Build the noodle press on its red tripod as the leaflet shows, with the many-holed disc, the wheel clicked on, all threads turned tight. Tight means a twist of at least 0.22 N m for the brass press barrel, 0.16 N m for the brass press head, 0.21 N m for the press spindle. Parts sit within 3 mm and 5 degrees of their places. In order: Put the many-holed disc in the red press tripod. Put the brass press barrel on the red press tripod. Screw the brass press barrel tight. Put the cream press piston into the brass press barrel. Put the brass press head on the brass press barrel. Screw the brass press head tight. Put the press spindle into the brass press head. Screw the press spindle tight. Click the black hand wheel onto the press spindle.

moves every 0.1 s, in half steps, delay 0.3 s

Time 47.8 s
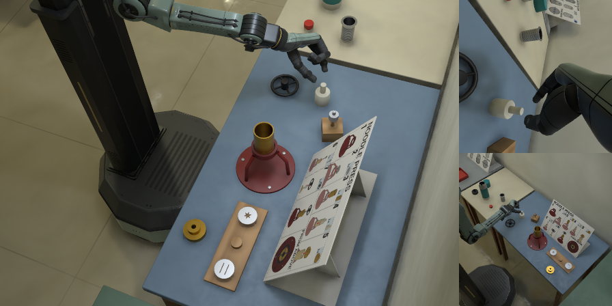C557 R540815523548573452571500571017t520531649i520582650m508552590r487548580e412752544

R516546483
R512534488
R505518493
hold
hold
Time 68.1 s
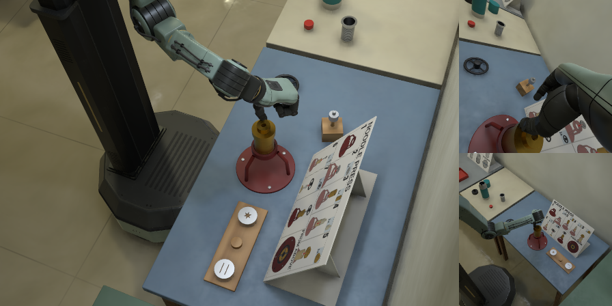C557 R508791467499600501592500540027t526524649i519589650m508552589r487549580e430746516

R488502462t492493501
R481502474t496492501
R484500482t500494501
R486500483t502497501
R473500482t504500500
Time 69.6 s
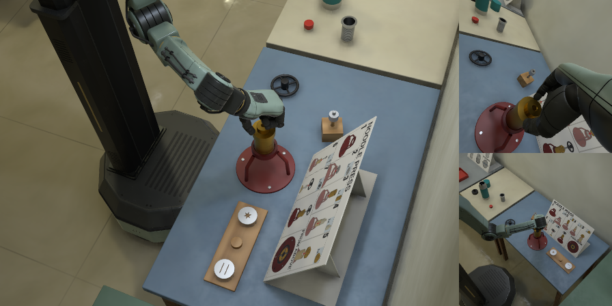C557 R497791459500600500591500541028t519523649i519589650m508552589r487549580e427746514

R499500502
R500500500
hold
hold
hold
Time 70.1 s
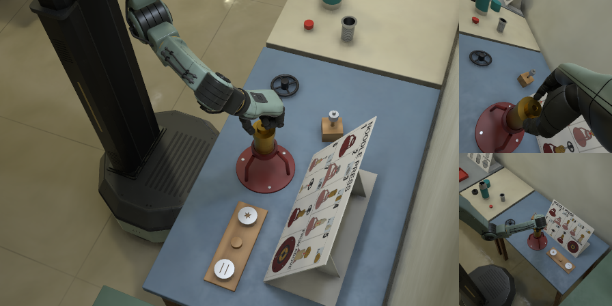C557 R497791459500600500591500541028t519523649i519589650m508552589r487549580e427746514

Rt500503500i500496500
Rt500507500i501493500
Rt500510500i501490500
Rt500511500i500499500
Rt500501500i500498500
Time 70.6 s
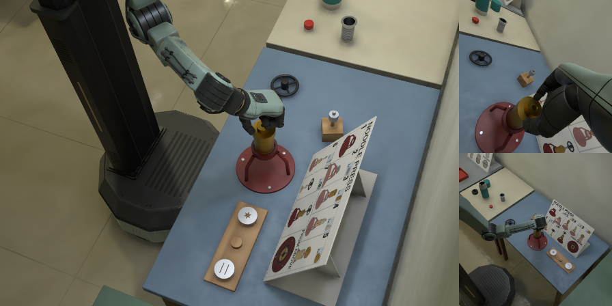C557 R497791459500600500591500541024t519526649i520586650m508552589r487549580e427746514

Rt501505498i501490498m500500499r500500498
Rt501511496i502482495m500500496r500500496
Rt501509497i502487496
Rt501511497i502486496m500500496r500500496
Rt501514496i502485496m500500496r500500497
R498498499500518500500m500500496r500500497
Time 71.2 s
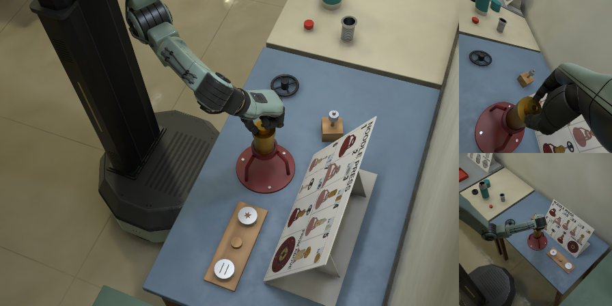C557 R497791459500600500591500541015t519532648i520581650m508552587r487549577e427746514

R498498499500552500500t502516496i503482495m500500496r500501497
R497498501500574500500t502517496i503481495m500500496r500501497
R499498502500578500500t502519495i503479494m500500496r500501497
R500498500497576501500m500501497r500501497
R500500500497570501500m500501498
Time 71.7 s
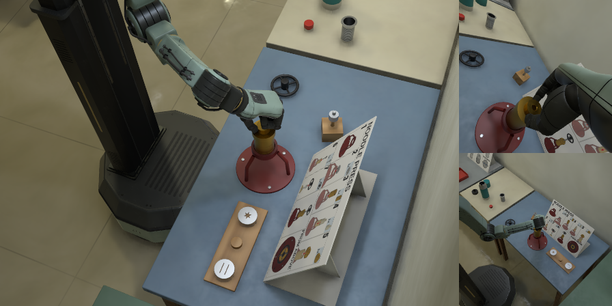C557 R497791459500600501599500516014t520533648i521581650m508552580r487549572e422749523

R498500499498566499500m500502498r500501498
R498498499498562499500
R498498499500558500500
R498498499500558500500
R498498499497558501500
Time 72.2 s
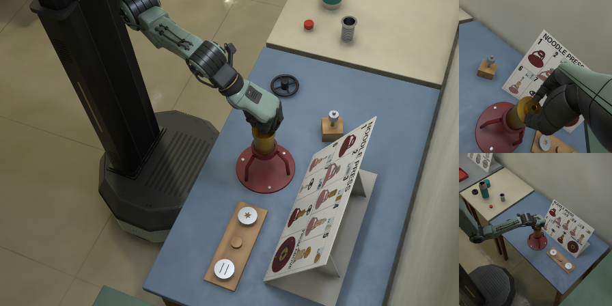C557 R497791459500600501586500449015t520533648i520581650m508554576r487551568e416752536

R498498499499560502500
R496498498499556502500
R496498498499534502500t507520495i502480494r500501500
R495498498499514502500t510520495
Rt512521494
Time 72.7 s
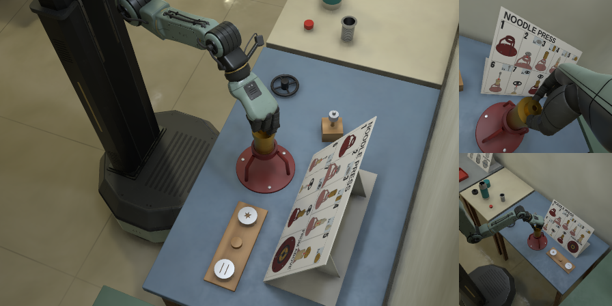C557 R498791459501600501547500412016t515533648i521580650m508555575r487551568e416752539

hold
R502500501500504500500
R504500502500524500500
R504500502500546500500
R504500502502556501500
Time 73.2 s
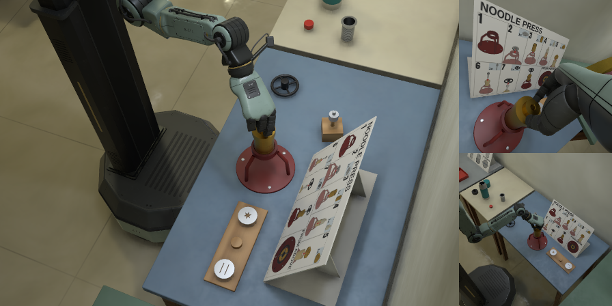C557 R496791459500600500537500407015t518532648i520579649m508555575r487552568e416752539

R504498502502554501500
R500500500499534502500
R500500500499512502500t511520495i502482495
hold
hold
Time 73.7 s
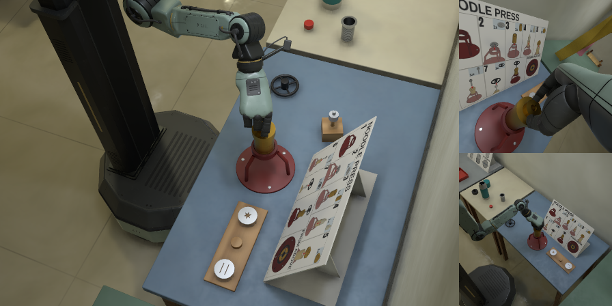C557 R497791459501600500497500400014t515533647i521579649m508555575r487552568e423751536

Rt513520495
Rt510515496i501487496
R499500502500498500500t503505499i500496499
R499500502500494500500t499500500i500501500
R498500499502492501500t500499500
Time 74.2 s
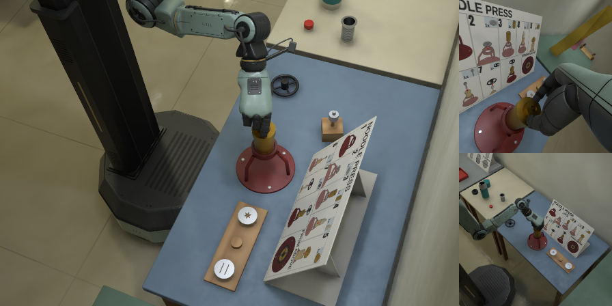C557 R497791459500600500496500400015t515533648i521579649m508555575r487552568e423751535

R498500499502492501500t500499500
R500500500500490500500t500499500i500501500
R499494502498490499500t500498500i500503500
R499466502t501494500i499506500m500499504r500498503
R504434502498496499500t503494500m500499507r500499506
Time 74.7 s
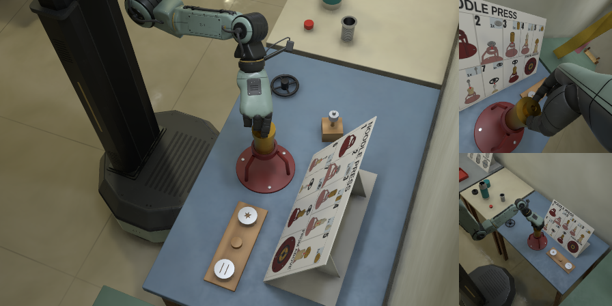C557 R497791459500600500503500400018t515531648i521581650m508555575r487552568e422751536

R520418504487486499500m500500507r500499506
R535418509476474500500t503499501m500500507r500499507
R545424511467468501500m500499506r500499505
R551432514461464500500m500499505r500498505
R550440515461460500500m500499504
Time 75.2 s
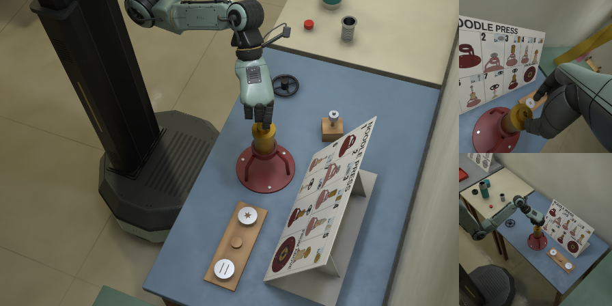C557 R500776459501600493514493401027t518525648i520587650m508554583r487550574e422751536

R549446517461458500500
R547460518462458501500
R545478522465456504500
R543496526469454506500
R539514530472454509500
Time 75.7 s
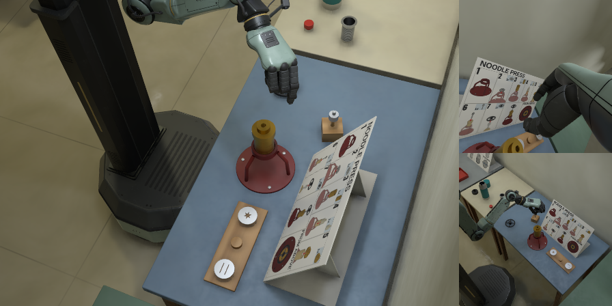C557 R513759462509591459547460421026t519525649i520587650m508552590r487548580e418752541

R538532534474452515500
R534548537477452518500
R529560539480452520500
R526568540482454521500
R527568538482456521500
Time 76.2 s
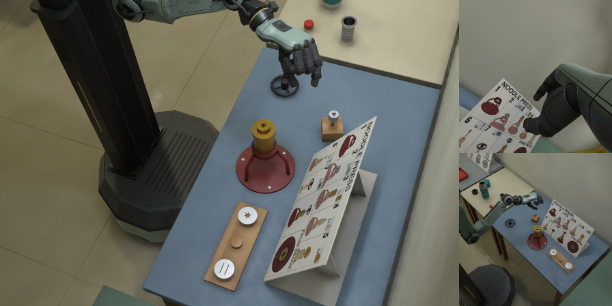C557 R525761469521579442579451463026t519525649i520587650m508552590r487548580e410752544

R525566537485458520500
R523566536487458520500
R523564536487458520500
R523562536485460520500
R525564537484458521500
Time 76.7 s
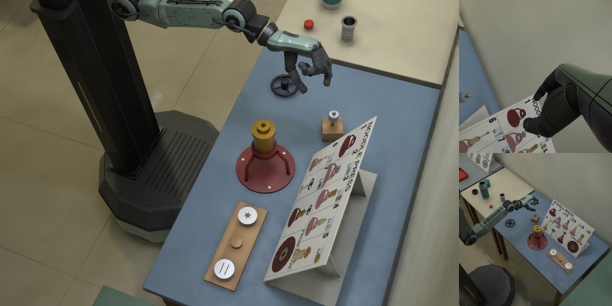C557 R533778480530573439594467507026t519525649i520587650m508552590r487548580e409752545

R525566537486458522500
R525570533487460520500
R526572525487464519500
R522566510493476512500
R517554496498488505500
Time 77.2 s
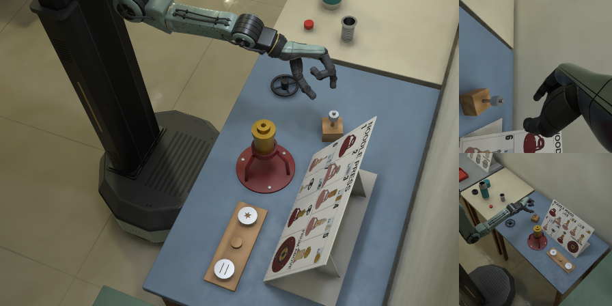C557 R540796490539571441588490546026t519525649i520587650m508552590r487548580e415752542

R507532494
R501510498
hold
hold
R504518495
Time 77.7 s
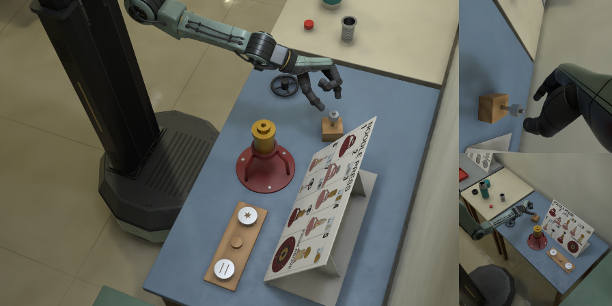C557 R545810491542571443580500560026t519525649i520587650m508552590r487548580e421751539

R509536489
R511540485
R510536487
R508530491
R503524493
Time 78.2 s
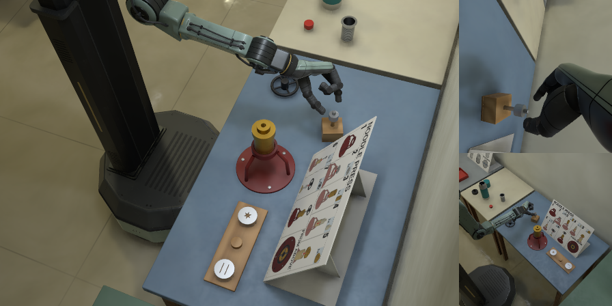C557 R546815490542571444580500560026t519525649i520587650m508552590r487548580e425751537

R502512495
hold
hold
hold
R500502500t500504500i499498500
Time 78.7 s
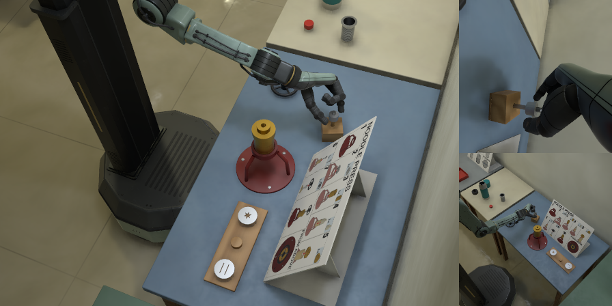C557 R548821487542571444580499560026t519525649i520587650m508552590r487548580e428750535

Rt501508500i500495501
Rt500510500i500491501
Rt500511500i501489500
R502500501t500511500i502489500
Rt500501499i500497499
R500500500t501504498i501491498m500500498r500500499
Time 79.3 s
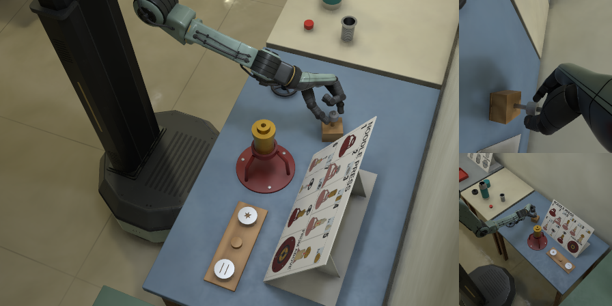C557 R548821487542571444580499560014t519533649i520581651m508552590r487548580e428750535

Rt502510496i502486495m500499496r500500496
Rt502515495i503484495
Rt501516496i502486496m500500496r500500496
R500496500t501517496i502485496m500500496r500500497
R500488500m500500496r500500497
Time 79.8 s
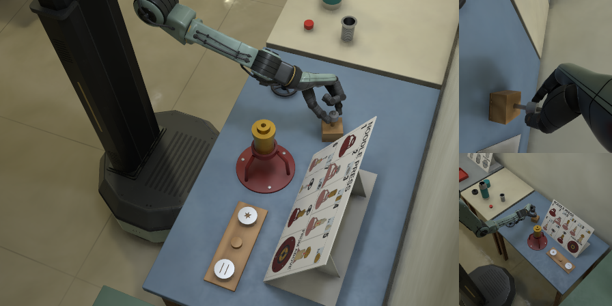C557 R548821488542571444580499560010t520534649i521576650m508552587r487548577e429750535

R500462500m500500496r500501497
R496434498m500500496r500501497
R484418491500498500500
R470414483500494500500m500501497r500501497
R451422472500492500500
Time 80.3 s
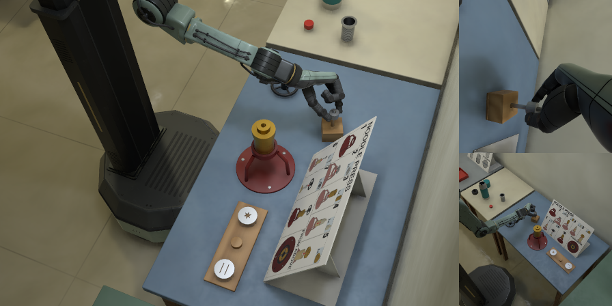C557 R548815488542571444580499560010t520536649i521577650m508552581r487549572e426750536

R437432464500490500500
R430440461500488500500m500501498r500502499
R430440461499488502500
R430440461499490502500
R430438461500490500500
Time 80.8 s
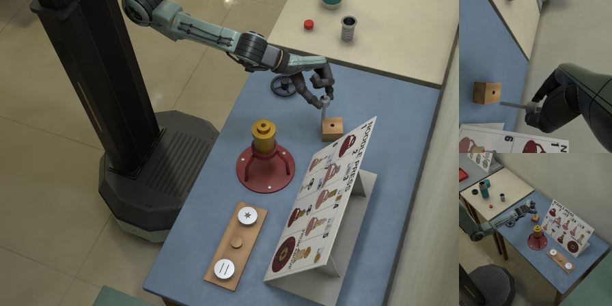C557 R536794481547571447576499566010t520536649i521577650m509553577r487550569e417752538

R430440461500488500500
R430440461499488502500
R429438458499490502500
R431440459502490501500
R434444462502490501500
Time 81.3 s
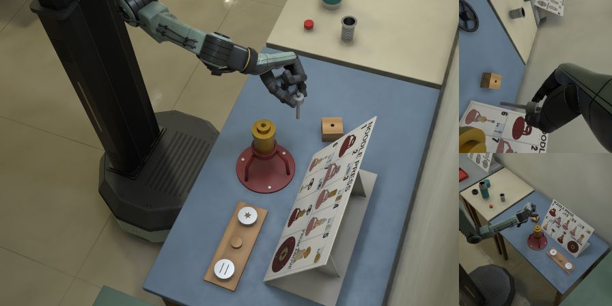C557 R516777471553570453567499574011t520536649i521577650m509554576r487552568e415752537

R439456465499490502500
R457492474499492502500
R476524485
R490524493
hold
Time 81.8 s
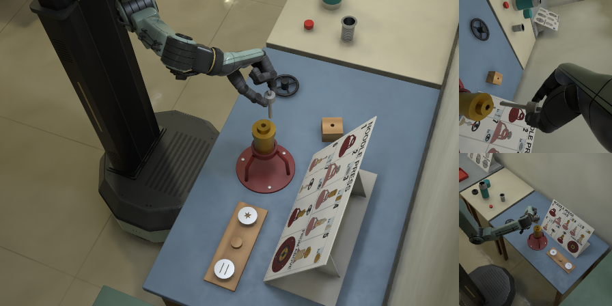C557 R498763461557570458560499580011t520536649i521577650m509554576r487552568e415751530

hold
hold
R500500500
R499504502
R499508502
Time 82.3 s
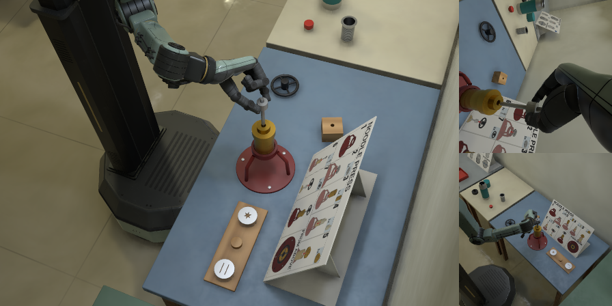C557 R496767460557571459559499581011t520536649i521577650m509554576r487552568e415751530

R499508502
R500510500
R500510500
R500510500
R500510500
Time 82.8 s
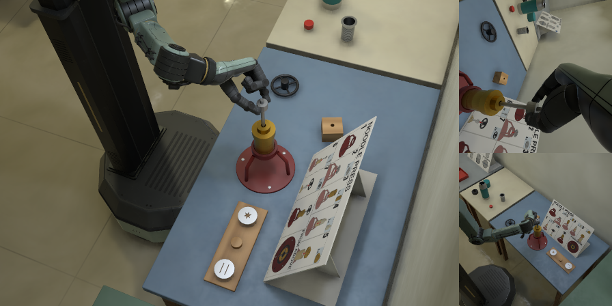C557 R496769460557571459559499581011t520536649i521577650m509554576r487552568e415751531

R499510502
R499510502
R500508500
R500498500
R500498500
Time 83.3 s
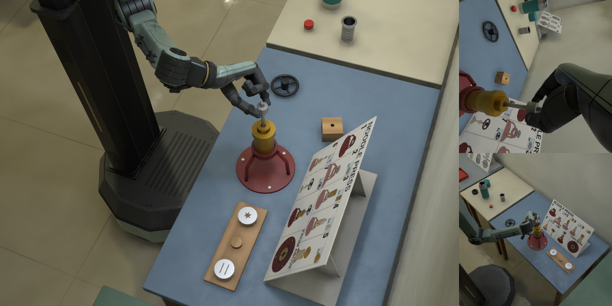C557 R496772460557571459559499581011t520536649i521577650m509554576r487552568e414751532

hold
hold
hold
hold
R502500501500516500500t500512497i502487497
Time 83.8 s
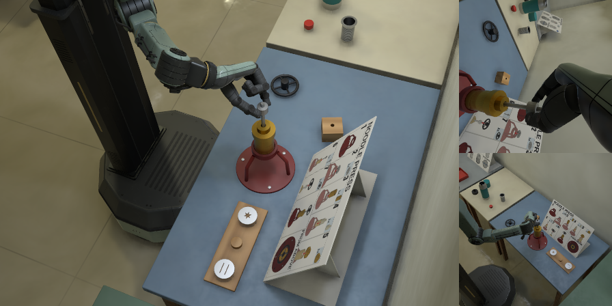C557 R496772460557571459559499581011t520536649i520577650m509554576r487552568e414751532

R504500502499532502500t500505499i501495499
R503500503497536501500t500499500i500500499
R503502503500536500500i500500499
R504500500510530507500t500499500i500501500
R506498496519522513500t500499500
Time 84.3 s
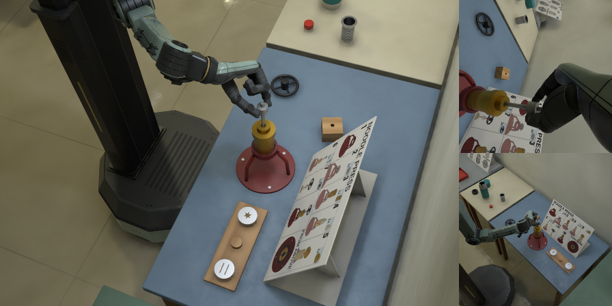C557 R496772460548571449573500568012t520535649i521578651m509554576r487552568e411752539

R507498494522520514500t500497500i499502500
R507498494524520515500t500494500i499506500m500499503r500499503
R507496494527518514500t500494500i499507499m500499507r500497507
R507498494527518514500i500504500m499501508r500497508
R508498492525518513500i500500499m499500507r500499506
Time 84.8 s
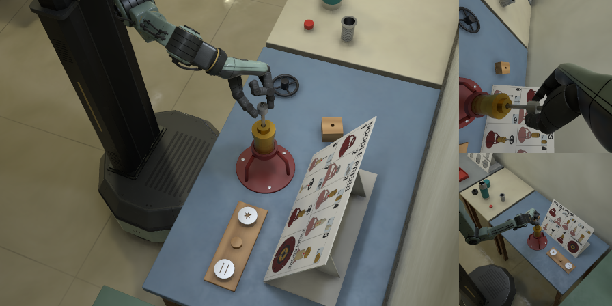C557 R497772459527584452588500548017t519531649i520582650m509553576r487552569e414752536

R507496490526520511500i500499500m500500503r500500505
R507496490526520509500m500500503r500500503
R507498490527518508500i500499500m500500503
R507498490527518508500
R507500488528520506500m500500502r500500501
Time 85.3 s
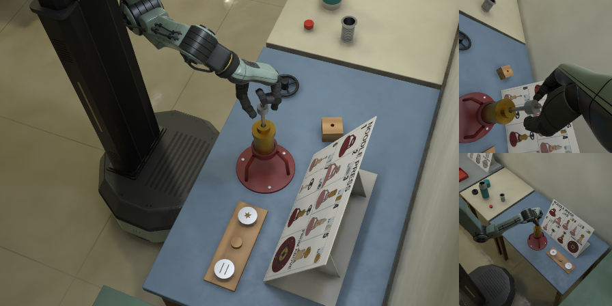C557 R498772458509596472595500531023t519527649i520586650m508553585r487549579e421749525

R508500486528520506500m500500502
R506500487526518505500
R503498493516510503500
hold
hold
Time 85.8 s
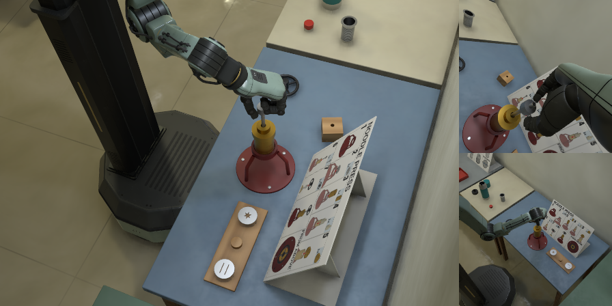C557 R500772455500600498599500513022t519527649i520585650m508552589r487549580e427746515

hold
hold
hold
R501502498
hold
R500502500
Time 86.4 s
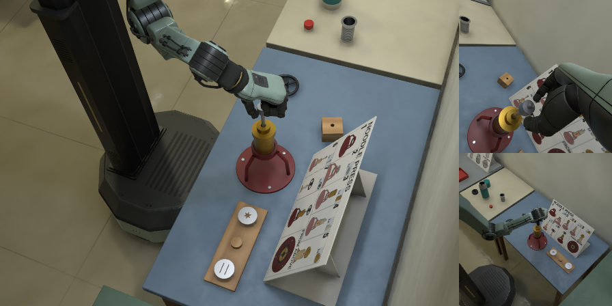C557 R500772455500600500599500512022t519527649i520585650m508552589r487549580e428746514

hold
hold
hold
R505500519
R508500536
R512500538
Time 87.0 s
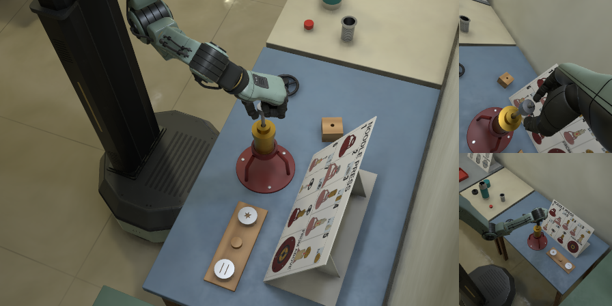C557 R500773455500600500599500512022t519527649i520585650m508552589r487549580e428746514

R519500532t503504499
R531500520t504508499
R539502506t503512499
R539500486t500515498
R529500469t496515498
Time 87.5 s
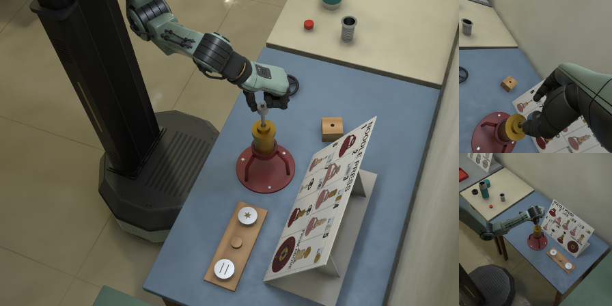C557 R503773463499600500599501512032t521518649i520585650m508552589r487549580e427747519

R510500458499500497500t491510498
R489502456t489503500
R470504469t490495501
R459504489t493490502
R464502508t497487502
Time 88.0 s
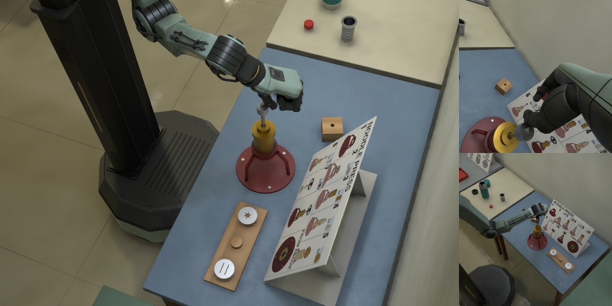C557 R508773457500600500599500512008t522541646i520585650m508552589r487549580e431745514

R476502524t500488502
R488502532t504491502
R501502533t508494502
R516502529t510500501
R528500521t510505500
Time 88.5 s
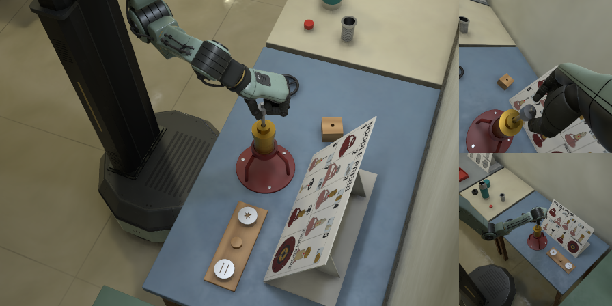C557 R501773459500600500599500512026t510524648i520585650m508552589r487549580e427747517

R536500507t507510499
R539500491t503513499
R529500473t498515498
R514500458t494514498
R491502455t488508499
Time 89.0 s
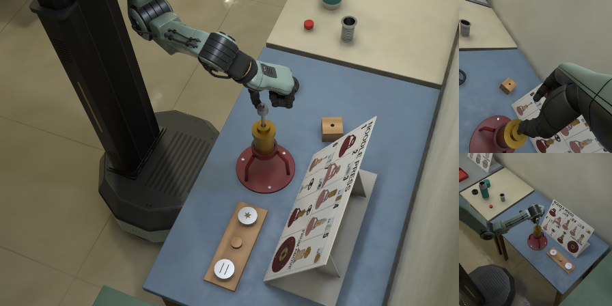C557 R507774463500600501599500512030t528519649i520585650m508552589r487549580e429746518

R472502464
R461504480t486491502
R457504499t490484503
R468506514t495480503
R483502519t500484502
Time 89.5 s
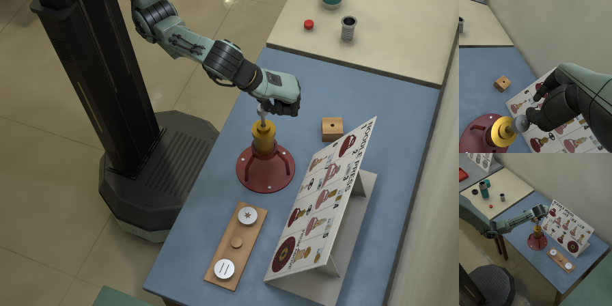C557 R506773455500600500599500511005t518545645i520585650m508552589r487549580e430745514

R485500515t503490501
R482500507t505495501
R484498502t505503500
R487498499t504505500
R494498499t502506500
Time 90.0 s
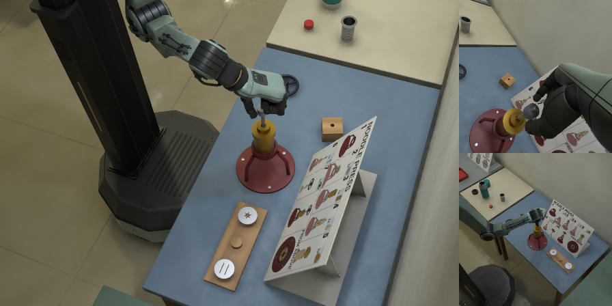C557 R499774459500600500599500512028t515521649i520585650m508552589r487549580e426747518

Rt501503500
hold
hold
R504502511
R507504523
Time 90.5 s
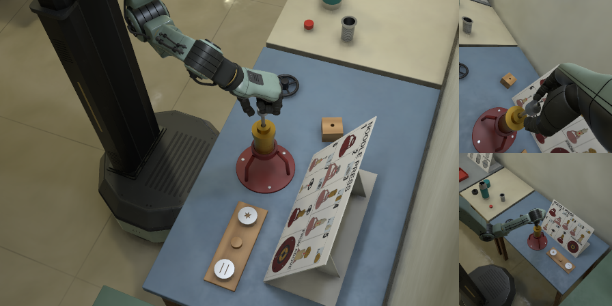C557 R497773459500600500599500512022t519527649i520585650m508552589r487549580e425747518

R512502527
R519500521
R531500509
R539502500
R540500489
